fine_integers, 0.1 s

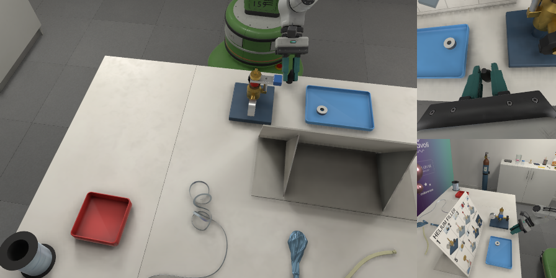R 695 161 42, 70 15 -70, 20 -98 -1, 21. Base. Camera 1488 98 829, -54 -15 -83, -22 97 -3
69483,16074,4177,-28047,-2748,-11870,2081,0,0,0

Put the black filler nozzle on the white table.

69491,16083,3545,-28049,-2745,-11873,0,1,0,0
